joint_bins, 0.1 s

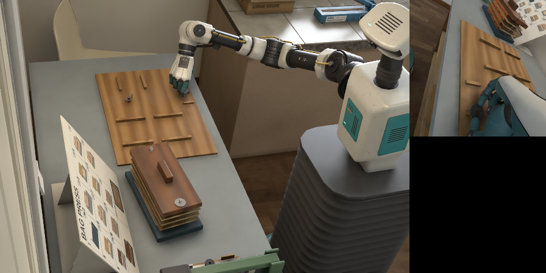R joints 29 62 80 93 -93 -65, 454 -500 12, -1 0 -100, 47 88 -1, 13, tips 17 27 107, 18 65 108, 7 44 67, -10 40 60, -21 39 55. Torso joints 242. Base. Camera 989 1016 1251, -29 -69 -67, -95 29 12

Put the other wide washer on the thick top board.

129 129 129 129 127 129 0 128 128 128 128 128 128 128 128 128 128 128 128 128 128 128 128 128 128 128
